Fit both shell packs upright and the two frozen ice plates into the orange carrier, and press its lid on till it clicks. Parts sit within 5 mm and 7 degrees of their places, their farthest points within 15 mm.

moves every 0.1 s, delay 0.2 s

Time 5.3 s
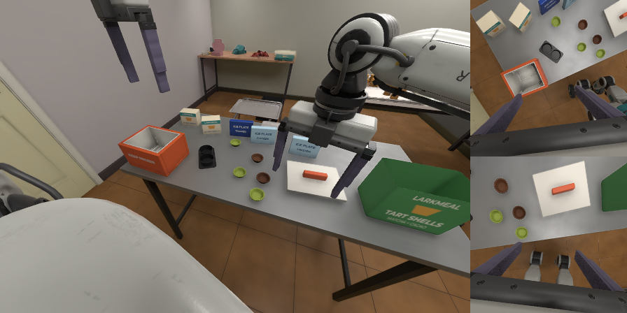C541 R539569314500600500582500442128e585514255 L441529359500600500582500442128e404480297

hold
R500497500 L500497500
R500490500e500491500 L500490500e500491500
R500482500e500482500 L500482500e500482500
R500477500e500478500 L500477500e501478500
R500476500e499478500 L500476500e502478500
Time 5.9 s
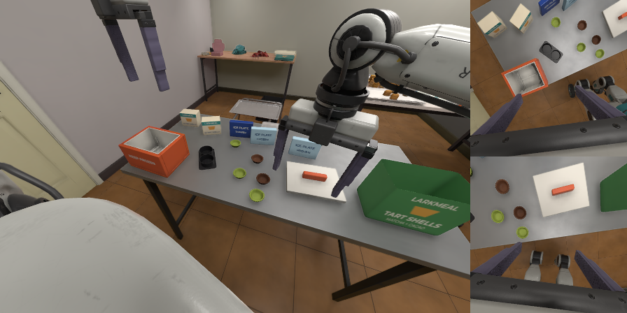C541 R539569314500600500582500442128e585515255 L441528359500600500582500442128e404481297

R500478500e500479500 L500478500e501479500
R500483500e501481500 L500483500e499481500
R500490500e501486500 L500490500e497485500
hold
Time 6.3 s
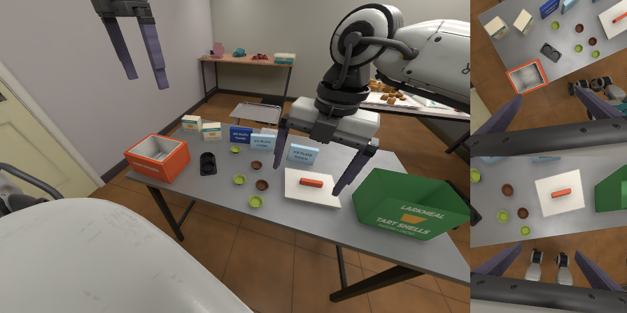C541 R539568314500600500582500442128e584513255 L441528359500600500582500442128e404479297

hold
hold
hold
hold
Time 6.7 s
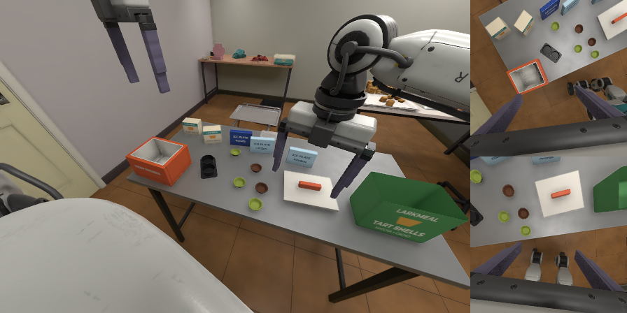C541 R539570314500600500582500442128e585514255 L441529359500600500582500442128e404480297

hold
L498500500500499500500
L494501500500497499500
L490501501500494498500
L486502501500492497500
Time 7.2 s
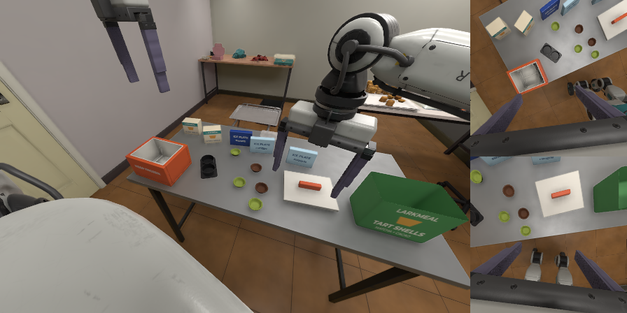C541 R539569314500600500582500442128e585514255 L441529359500600500582500443128e404480297

L482503501500490497500
L480505502500489496500
L478508502500487495500e481517496
L477510501499485494500e479520496
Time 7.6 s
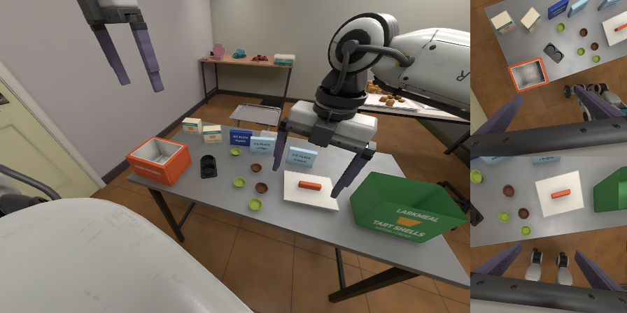C541 R539569314500600500582500442128e585514255 L435530360504600500588496453128e399483295

L477513501498484494500e480521496
L478517501497483494500e480524497
L480521501496483493500e481527498
L484524502495483493500e483530501
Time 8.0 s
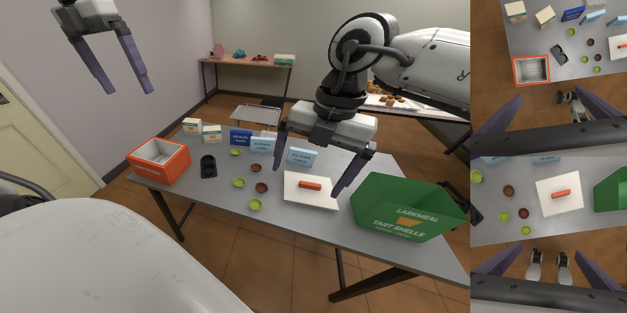C541 R539569314500600500582500442128e585514255 L425534360513599501596487473128e390491293

L488527502494483493500e485532503
L494529503494484493500e487534505
L501530504493485493500e491535509
L507530505492486494500e495535512
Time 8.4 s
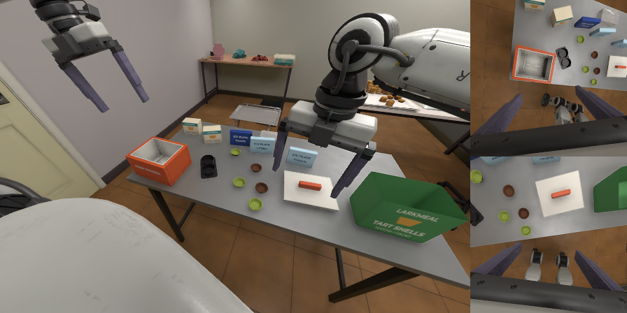C541 R539569314500600500582500442128e585514255 L418545361525597499597475501128e382504293

L514530506491487495500e500533516
L522528508491488496500e504533518
L528525509492490497500e508531522
L533520510493492498500e512525523
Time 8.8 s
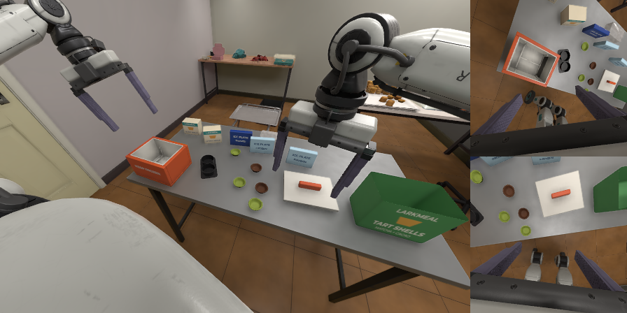C541 R539569314500600500582500442128e585514255 L422560364536593493590467528128e381523301

L536517510493494500500e516521525
L538514509495497501500e519517525
Re500499499 L538511509497500502500e520510524
L537509508499503503500e521504523
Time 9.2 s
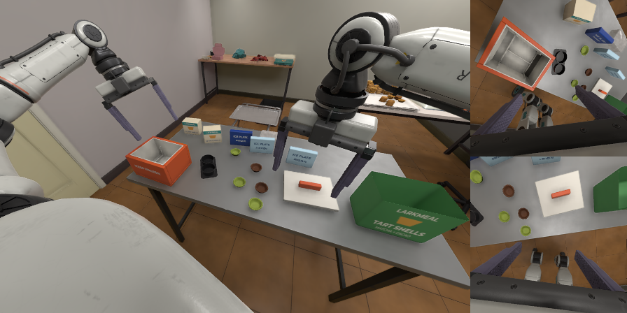C541 R539569314500600500582500442128e585514255 L437569368539591487586469542128e388533312

Re500499499 L538506509501505505500e523498523
Re500498499 L533506507503508506500e521493519
L524506506504509506500e518492514
Re500503501 L519505506504509506500e516490512
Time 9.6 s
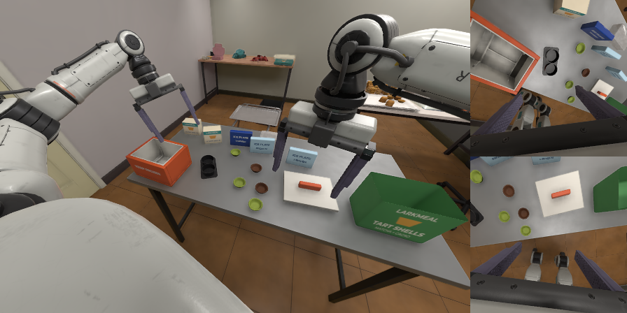C541 R539569314500600500582500442128e585513255 L451572371534593484589474539128e395534319

L516503506505509506500e515488510
L514500506505509506500e513487507
L510499506505508506500e513487508
L507498507505507506500e512486506
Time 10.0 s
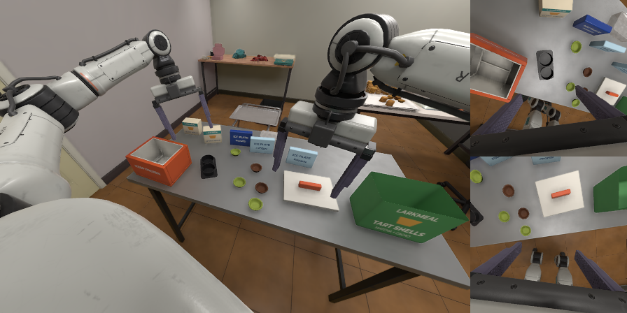C541 R539569314500600500582500442128e585514255 L460574374522596486595481524128e403529325

L505498507505506506500e510485504
L502496507505505506500e509486503
L501495507505504506500e508486502
L500495507504503505500e507489502
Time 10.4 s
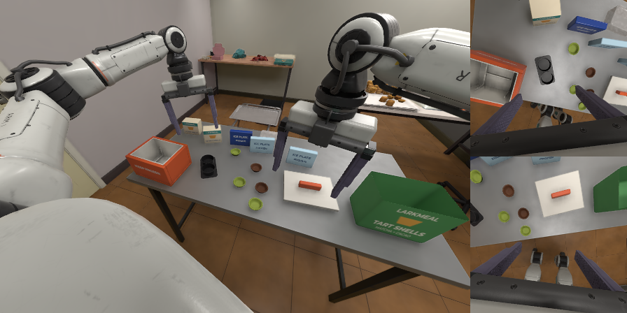C541 R539569314500600500582500442128e585514255 L464573377512599492599489512128e408523327

L499495506503503504500e505491501
L498496504503502504500e504491500
L499497503503501503500
L500497502502501502500
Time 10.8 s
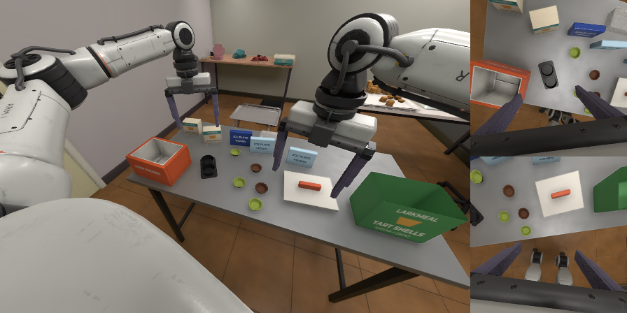C541 R539570314500600500582500442128e585514255 L464571380503600497600497506128e411518328

hold
L500500501
hold
hold
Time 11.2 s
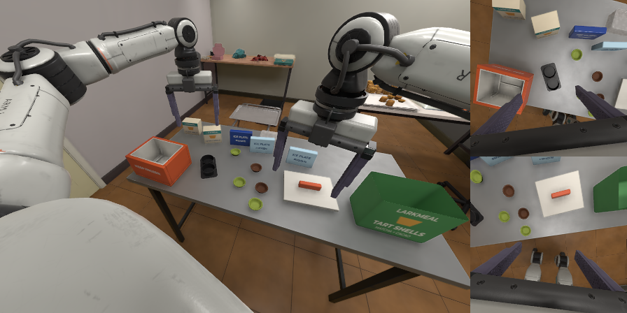C541 R539569314500600500582500442128e585514255 L464570381500600500600500505128e412516328

hold
B500500504
B500500515
L499500500 B500500530
L497500500 B500500545
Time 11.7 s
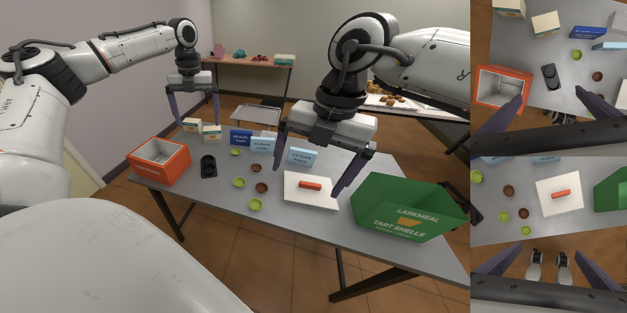C541 R539569314500600500582500442128e584514256 L464570381500600500600500505128e411516328

R498500500 B500500556
B500500564
B500500569
R500500501 L499500499 B500500571
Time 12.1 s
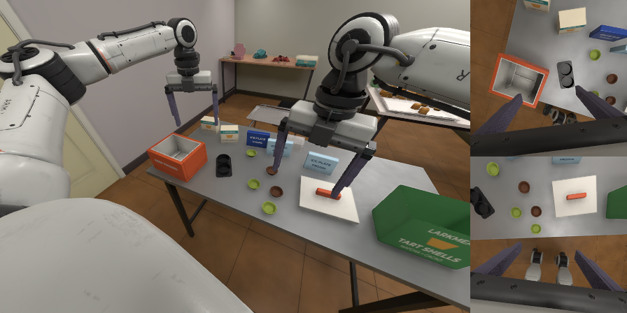C541 R539569314500600500582500442128e584514255 L463570381500600500600500505128e412516328

B500500569
L500500500 B500500563
B500500555
B500500545
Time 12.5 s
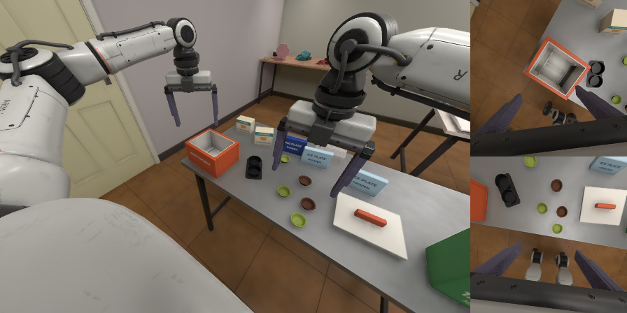C541 R539569314500600500582500442128e583514257 L463570381500600500600500505128e409517326

L501500500 B500500532
R501500499 B500500516
R502500499 L502500500 B503500501
B512500489
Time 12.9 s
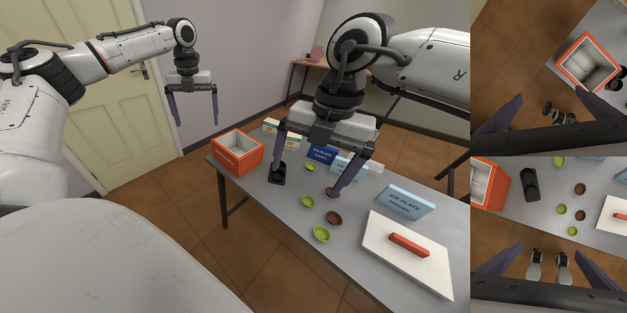C541 R539569314500600500582500442128e584514255 L463570381500600500600500505128e412517328

L502500501 B525499477
B537499466
L503501502 B547498457
R502501500 B555498451
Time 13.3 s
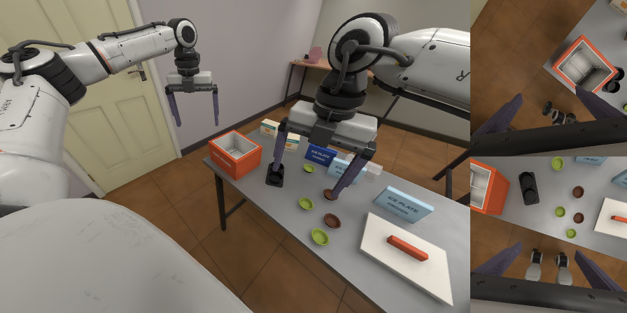C541 R539569314500600500582500442128e587514256 L464570381501600500600499505128e416517332

L502500500 B560497446
B562497444
B561497445
B557497448
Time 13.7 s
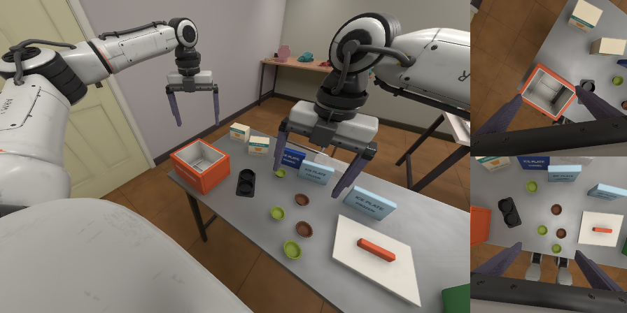C541 R540569313500600500582500442128e588514255 L464570381500600500600500505128e417516333

B550497453
B541498461
B531499472
R498499499 L497499499 B519500483
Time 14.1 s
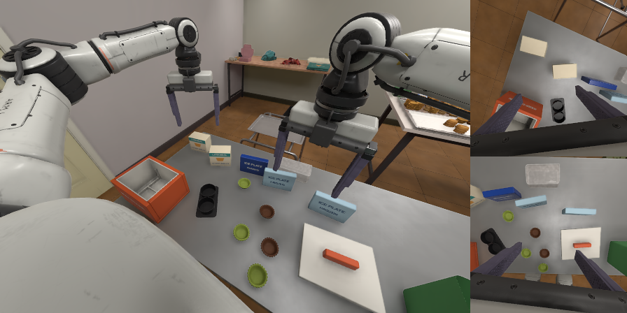C541 R539569313500600500582500442128e585514254 L464570381500600500600500505128e412516328

hold
hold
L498499498
L500500500
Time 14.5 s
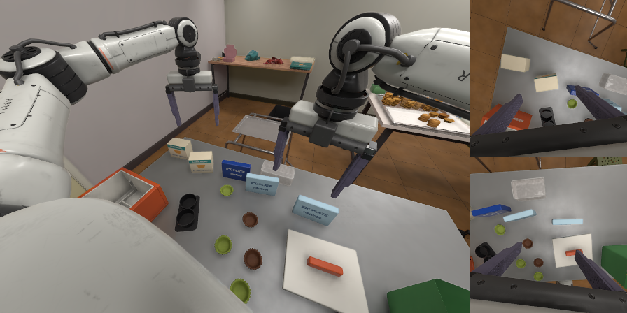C541 R539570313500600500582500442128e584514254 L464570381500600500600500505128e412516328

hold
hold
R499499500
hold
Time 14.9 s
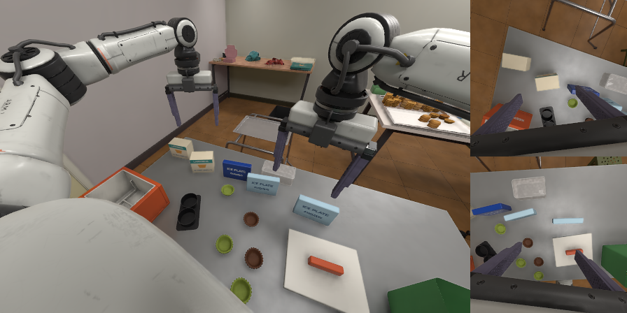C541 R539569313500600500582500442128e585514255 L464570381500600500600500505128e412516328

R500500500
hold
R502500500 L500502500
R508501498 L499508499
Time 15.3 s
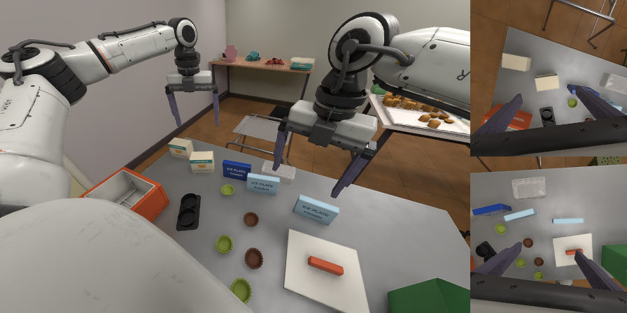C541 R539569314500600500582500442128e585514255 L464570381500600500600500505128e412516328

R518503496500501500500 L498518497
R531506493500503500500 L497531496
R542508490500503500500 L497542496
R551509488500503500500 L498546496
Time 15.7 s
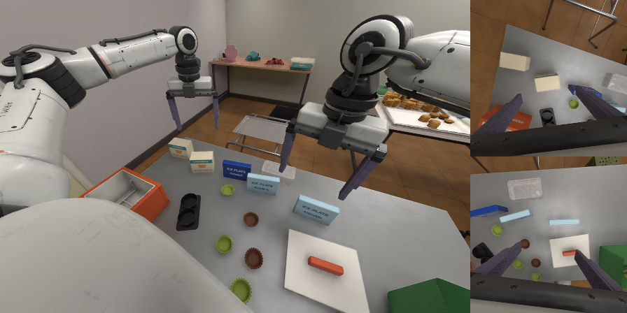C541 R545570312500600500581500441128e588514253 L463576380500600500600500505128e411518328

R556510486500504500500 L498543498
R557510486499504500500 L499532499
R557510486499504500500 L500520499e500501500
R557510486500504500500 L500510500e500499500
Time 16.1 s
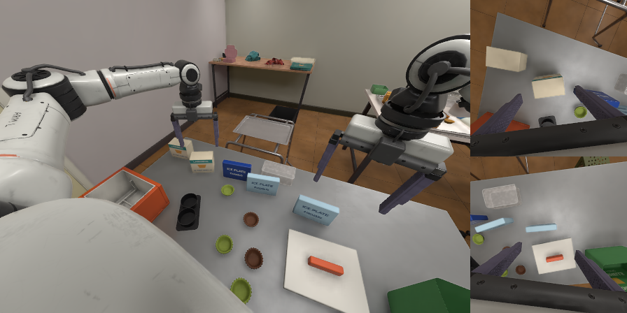C541 R568574307500600500578501437128e601518242 L462595379500600500600500505128e407525327

R557510486500504499500
R557510486500504499500
R556510487500504499500
R552509488500504500500
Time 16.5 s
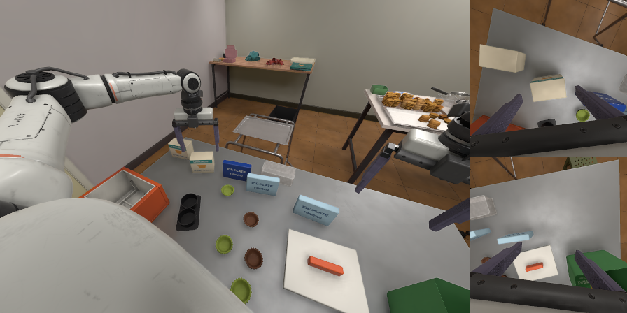C541 R596580300500600500573500432128e613523227 L462599379500600500600500505128e407526328

R545508489500503500500
R532506492500502499500
R520504495
R509501498500501499500
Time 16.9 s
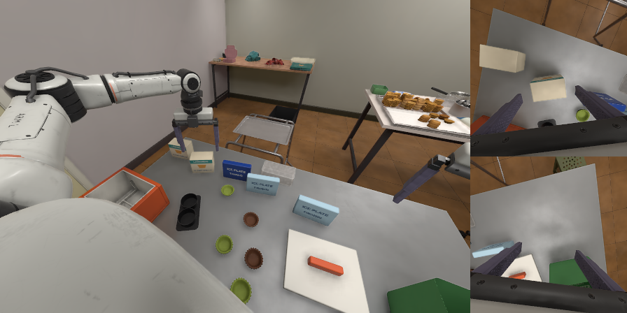C541 R616583295499600500570501429128e616525221 L462599379500600500600500505128e407526328

hold
R500500500
R500500500
L500502500500500500493
L500510499
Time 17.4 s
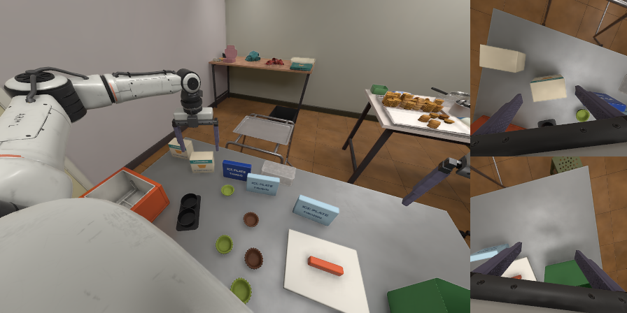C541 R618583295500600500569500428128e617526220 L462599379500600500600500505128e407525328

L500518499500501500484
L500523500
L500525500500500500500
L500521500
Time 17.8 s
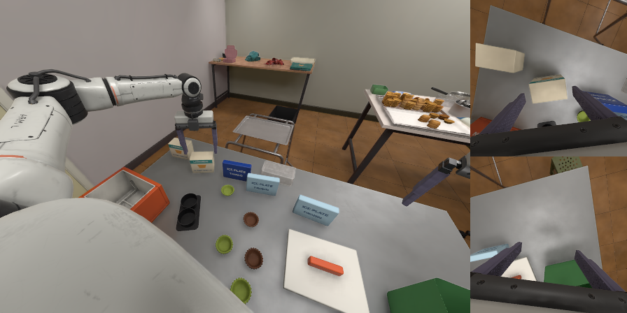C541 R618583295500600500569500428128e617525220 L462604379500600500600500504112e408527328

L500514500
L500507500
hold
hold
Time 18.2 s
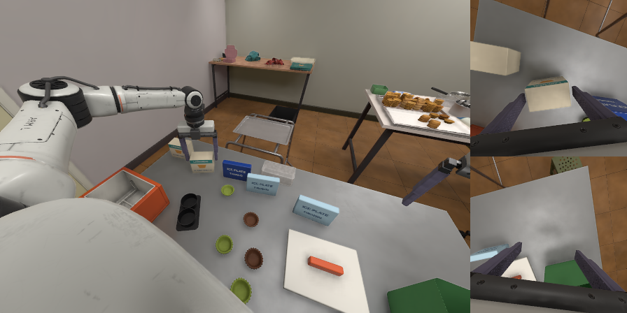C541 R618583295500600500569500428128e617525220 L462612379500600500600500504112e408529328

L500500500500500500480
hold
hold
hold
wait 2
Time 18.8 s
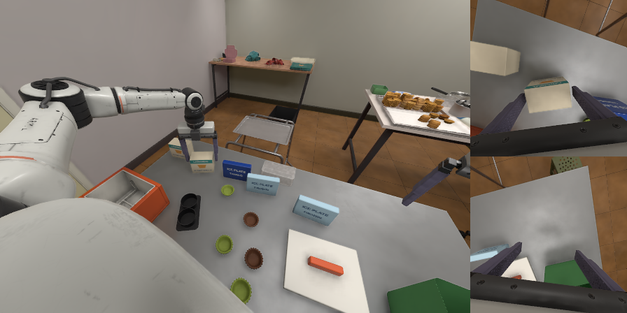C541 R618583295500600500569500428128e617525220 L462612379500600500600500504101e408529328

hold
L500500500500500500497
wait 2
L500492500
L500482500
L500467500
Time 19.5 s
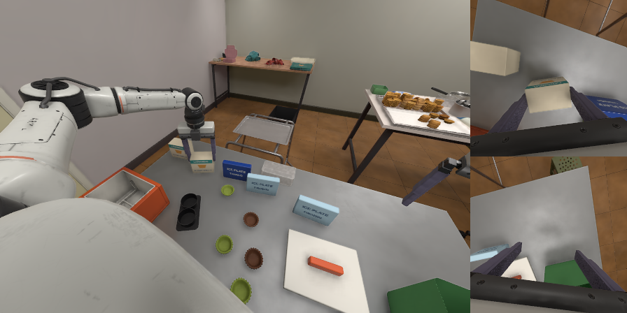C541 R618583295500600500569500428128e617525220 L462612379500600500600500504093e408529328

L500455499e497487497
L495448496e495484495
L489447491500501500500
L478454480500505500500
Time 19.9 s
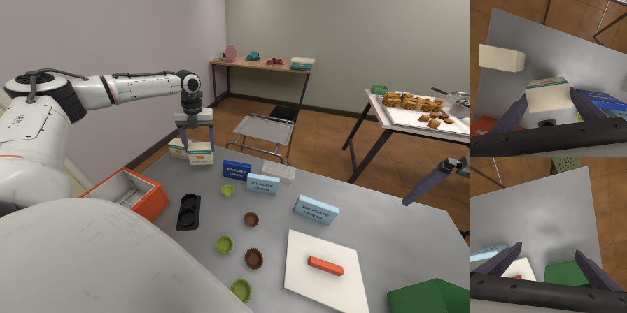C541 R618583295500600500569500428128e616525220 L461593378500600500600500504093e406524327

L468465471500509500500
L460478465499511500500
L457489462499513500500
L455496460499514501500
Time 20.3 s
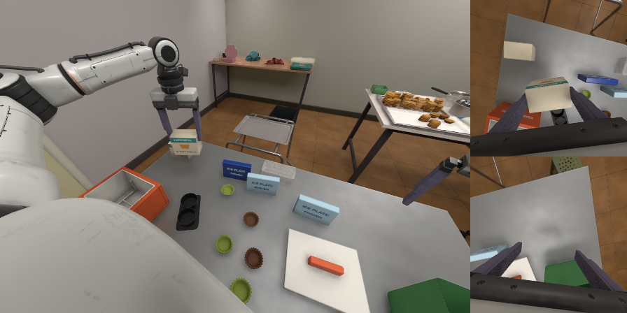C541 R618583295500600500569500428128e617525220 L451578369500600501600500495093e398524320

L455499460499513501500
L459501463499512500500
L462502466499512500500e478520461
L463503467499511501500e480510459
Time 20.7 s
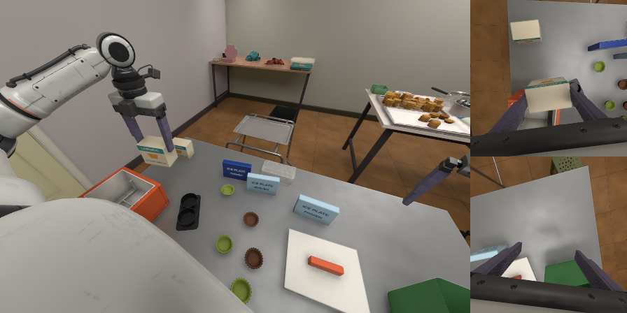C541 R618583295500600500569500428128e617525220 L429576349501600500596500473093e380539301

L464504467499511501500e481504455
L470505473500509501500e486502460
L480506482500506500500e491499470
Re499497501 L490506491499504500500e496496483
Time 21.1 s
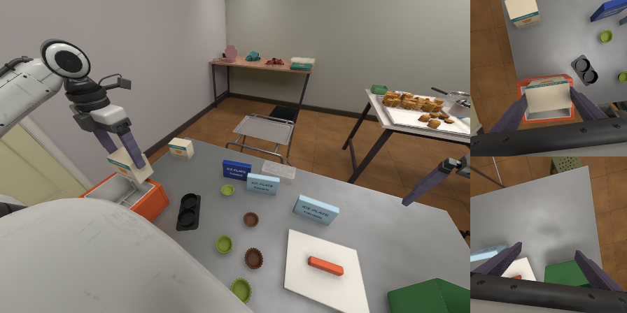C541 R618583295500600500569500428128e617526220 L416578337500600500591500459093e374542286

L496503497e499496495
hold
hold
hold
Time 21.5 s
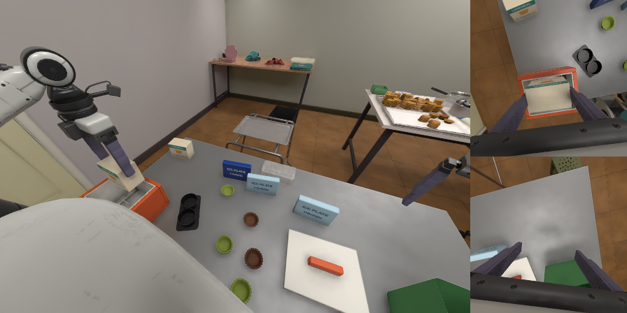C541 R618583295500600500569500428128e617525220 L411580333500600500589500454093e371542277

L499506498e499496495
L498513497500499500500e497493489
L499518498e497490488
L500522500e498487490
L500527501e498491491
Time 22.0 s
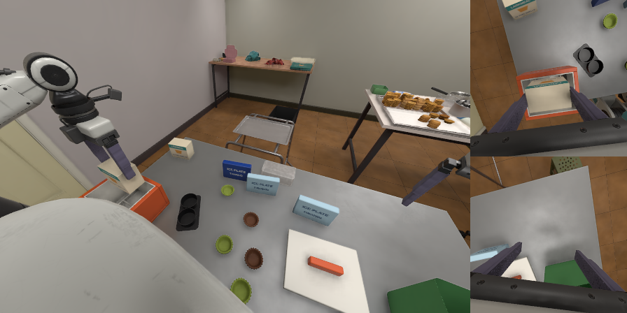C541 R618583295500600500569500428128e617525220 L411583333500600500589500455093e370540275

L500529501e499498495
L501529501e500500498
L500528501e500500498
L500523500e500500498
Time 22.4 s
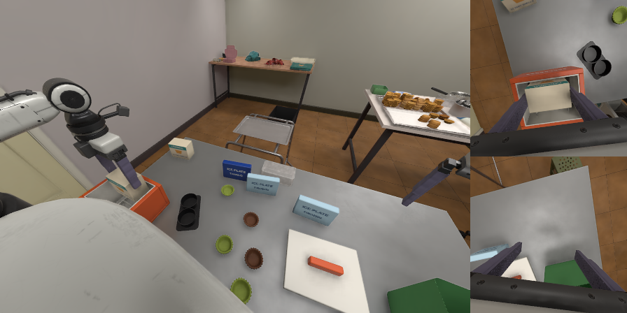C541 R618583295500600500569500428128e616525220 L411596333500600500589500455093e370536271

L500518500e500501499
L500514500
L500511500500500500511
L500506500
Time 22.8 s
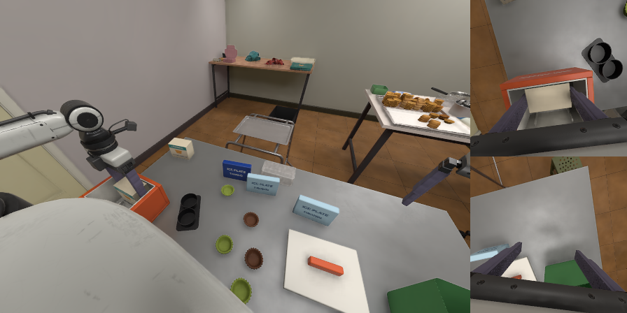C541 R618583295500600500569500428128e617525220 L411606333500600500589500455093e370537271

hold
hold
hold
hold
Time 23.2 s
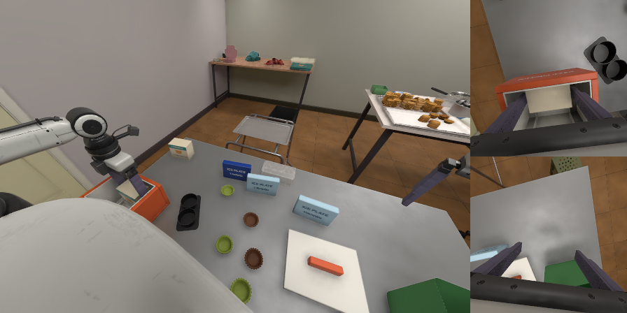C541 R618584295500600500569500428128e617525220 L411609333500600500589500455104e370537271

L500491500
L500481500
L501471500
L501464502e501500506
L504466513500499500500e503501518
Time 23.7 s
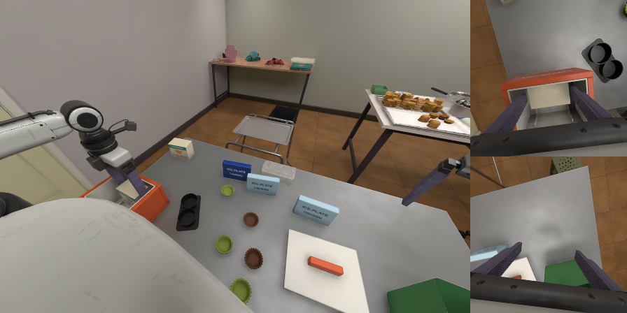C541 R618584295500600500569500428128e617525220 L411603333500600500589500455104e369536271

L508474527500498500506e506499532
L513483543500498500500e512496547
L516490554500497501512
L518495559500496501500
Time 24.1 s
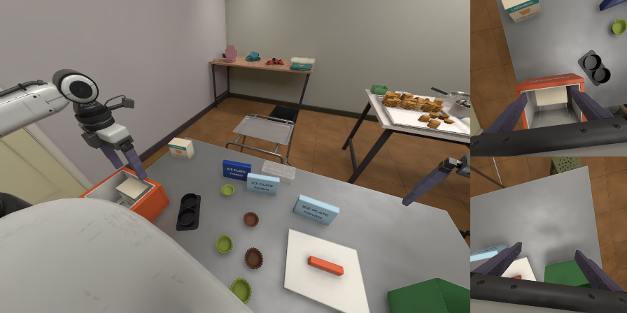C541 R618583295500600500569500428128e617525220 L414589345500600500590500457106e372535284

L518499560500496500506
L517500560501496500500
L517501561502496500504
L517504561502495501500
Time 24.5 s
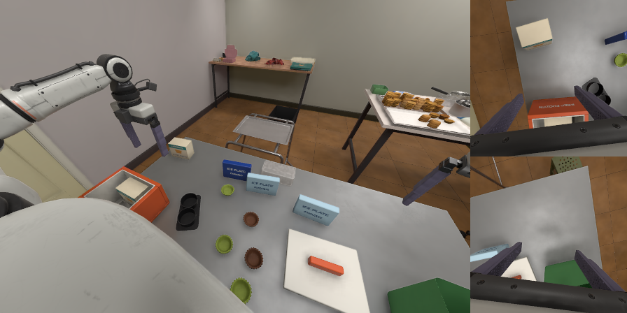C541 R618583295500600500569500428128e616525220 L421587367500600499593499462122e381533302

L517508559501496501500e547496541
L515514553501496501500e547498535
L512519544502496501500e543500527
L507521528
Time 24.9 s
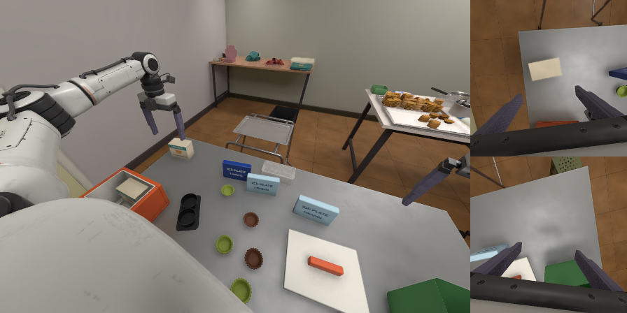C541 R618584295500600501569500428128e616525220 L429590393500600498595499468126e399533323

L502518514502499500500
L498511506
L499504502
hold
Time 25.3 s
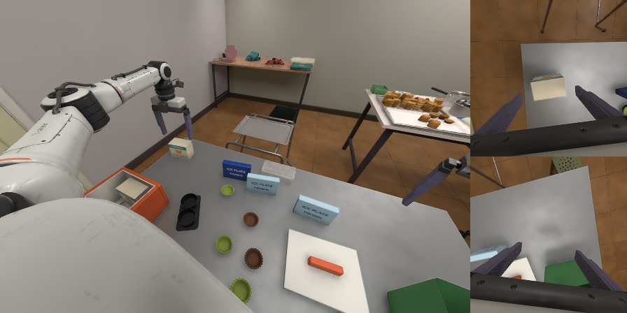C541 R618583295500600500569500428128e617525220 L432598403500600499596499471126e413534331

L499500500
L499501500500500500495
L500509499
L501518499500499501485
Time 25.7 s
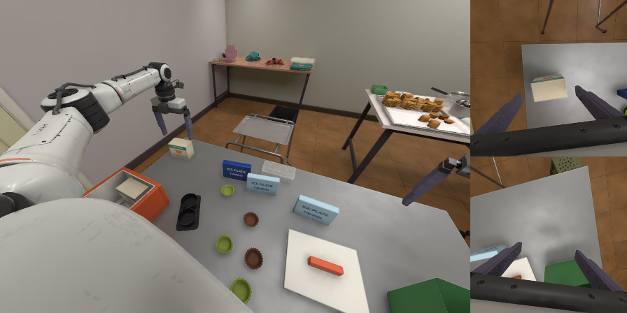C541 R618583295500600500569500428128e617525220 L432598404500600500596500471126e413534331

L501524499
L501526500
L500521500
L500515500
